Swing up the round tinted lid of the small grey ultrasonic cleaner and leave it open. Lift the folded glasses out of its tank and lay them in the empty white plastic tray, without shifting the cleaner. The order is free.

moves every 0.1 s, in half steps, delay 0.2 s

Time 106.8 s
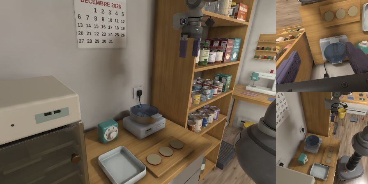C519 R563522434500600500423500436094e628445382

hold
R494512502
R486534504501500502500
R471564510
R458592513504500502500
R451610516505500504500
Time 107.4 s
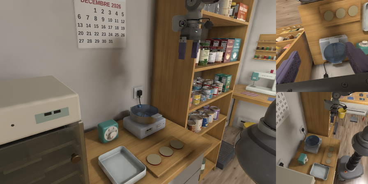C519 R562525434500600500423500436094e627445383

R447620518506500506500
R447620518507500507500
R447622518507500507500
R446622519510500508500
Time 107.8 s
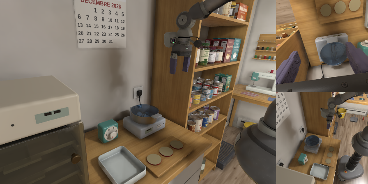C519 R553544437498600503423500436094e617448389

R447622518509500506500
R447622518507500507500
R452624518507500507500
R456624517507500507500
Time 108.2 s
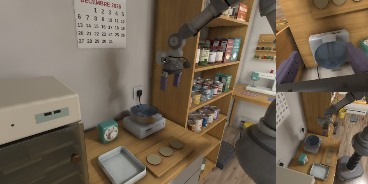C519 R544565440495600507423501436094e604455397

R463620517
R473604513
R482582509
R490550507
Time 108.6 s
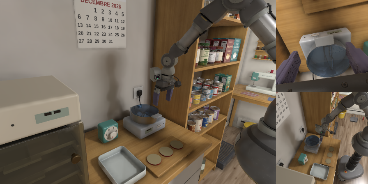C519 R536587443492599510423500436094e591466404

R497524502
hold
R503500501501500502500
hold
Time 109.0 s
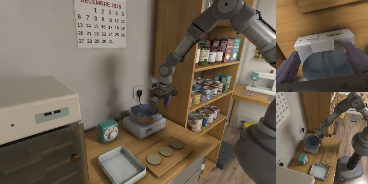C519 R534596444492599510423500436094e585473408

hold
R500502500500500500488
R497516502
R495534503
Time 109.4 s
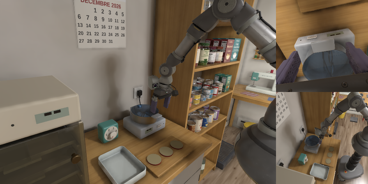C519 R535596444491599510423500436094e585473408

R494556506
R493566507
R494560506
R496546505
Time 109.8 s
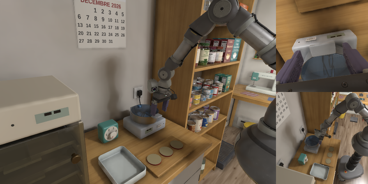C519 R534602445492599510423500436082e582476409

R499526503
hold
R500502500
R500500500500500500475
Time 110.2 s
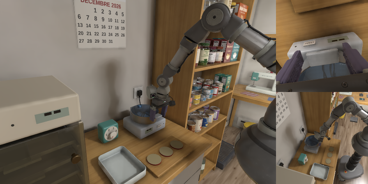C519 R533610446491599510423500436082e578482412

hold
hold
hold
hold
hold
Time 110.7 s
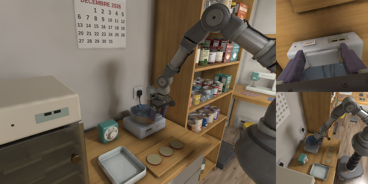C519 R533610446491599510423500436062e578483412

hold
R502500499500500500497
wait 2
R502484499503500501500
R500470500504500502500
R498450501505500504500
R498440504506500506507
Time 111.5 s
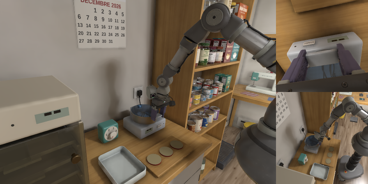C519 R533609446491599511424500436060e578482412

R494430509506500506500
R490424514507500507500
R484416520508500509500
R479412526510500508500
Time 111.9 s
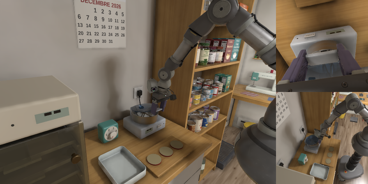C519 R532601446489598513424500435060e582476409

R472410533510500508500
R464410540511502509500
R458414549511502509500
R453418555511500509500
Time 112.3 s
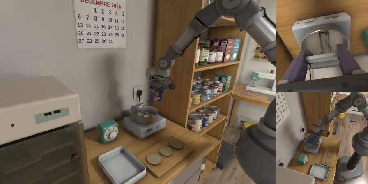C519 R528584451484597519424500435060e587469405

R447424564511502509500
R443432569511500509500
R441442573511500509500
R439450574512500511500
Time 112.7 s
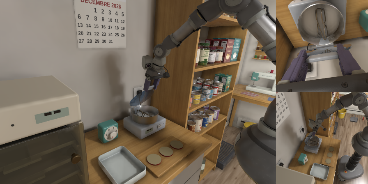C519 R521572460480595524424500435060e589468405

R439460574511500509500
R439470574511500509500
R441478570511500509500
R446486567511500509500
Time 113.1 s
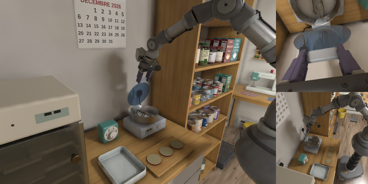C519 R509562474475592529424500435060e586472409

R451494559510500508500
R456500553509500506500
R463502546507500507500
R469504537506500506518
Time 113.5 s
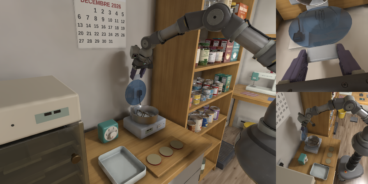C519 R500560485471590534424500435060e581482415

R481502522
R491502511
hold
hold
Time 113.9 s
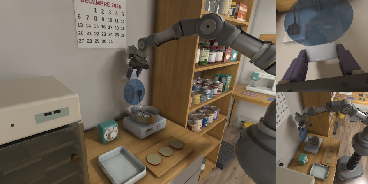C519 R495561491469588536424500435060e577490418

hold
hold
hold
R516498480
R534500458498500501500
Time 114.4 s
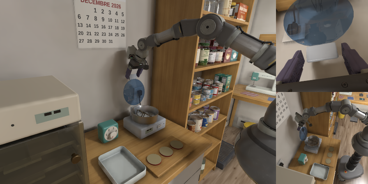C519 R494561491469588537424500435078e577490418

R559508430490500499500
R575522414482500498500
R580548411473500496500
R580574418469498497488
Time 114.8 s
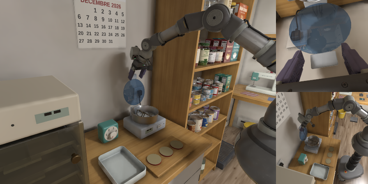C519 R501562483469589534424498435078e581482415

R570598432465498497500
R559614451463498496500
R544624468466500496500
R534622480469500497500
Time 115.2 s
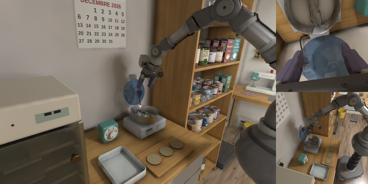C519 R514575470470594518424488436078e589474415

R526600488477500498500
R519572492486500500500
R512540497
hold
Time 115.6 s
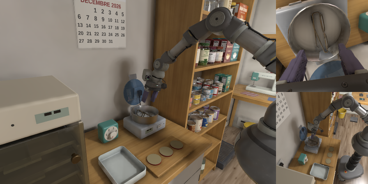C519 R520595467472596502424479439066e589484426

hold
hold
hold
R493520500
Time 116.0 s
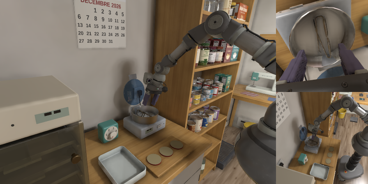C519 R521598466472596500424478439066e590486429

R486540500
R479566502499498498500
R475576502
R479570502
R483556499
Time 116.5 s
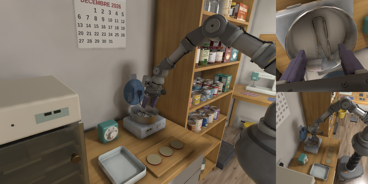C519 R520602466472596500424478439066e587491430

R490532499
hold
hold
R502498499501500502470
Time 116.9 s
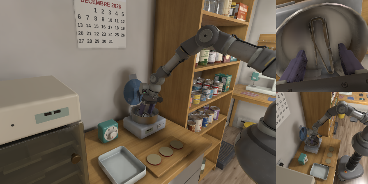C519 R516615466473596499424478439066e583500432

hold
hold
hold
hold
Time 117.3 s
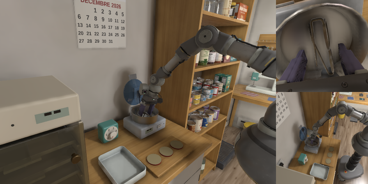C519 R516615466472596500424478439063e583500432

hold
R500500500500500500495
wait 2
R500478500
R500452500
R500416500
R499396496
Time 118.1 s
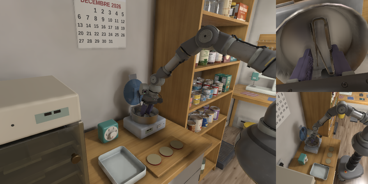C519 R516615466472596500424478439040e583500432

R493388478
R486396454
R474430421
R466468398
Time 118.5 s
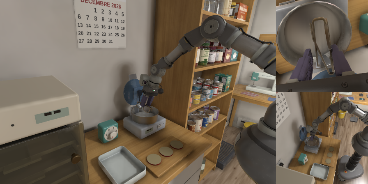C519 R515599466472596500424478439040e586489428

R461502384
R459518381
R461522380
R461526380
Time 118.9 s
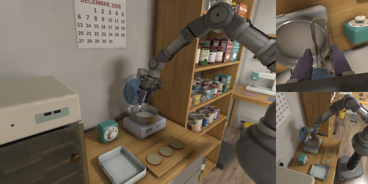C519 R510590450472596500424478439040e584481418

R460526378
R460526378
R461526380
R461524380498498501500
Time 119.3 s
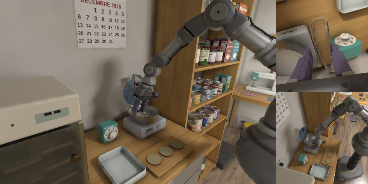C519 R503595429472596500424478439040e577480407

R460524382
R459526381
R460532382
R464542387
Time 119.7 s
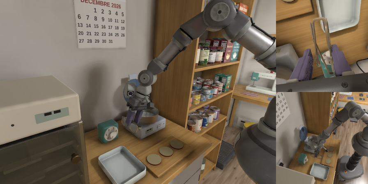C519 R496599408472596499424477439040e570482395

R469558403
R474570421
R485570448
R491556472
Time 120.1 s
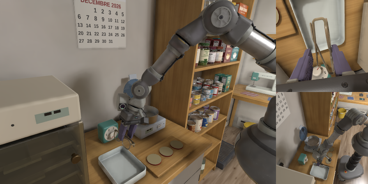C519 R490607388472596499425477438040e563488381

R499534491
hold
hold
hold
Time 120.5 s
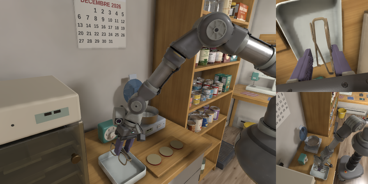C519 R488617381472596499425477438040e559496377

hold
hold
R500520500
R500544500
R500566500502500499500
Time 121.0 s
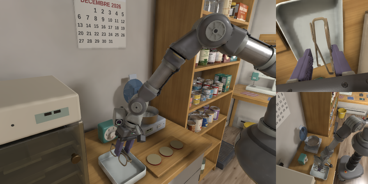C519 R488618381472596499425477438040e558496377

R499570503
R501558502
R501542502
R500522500
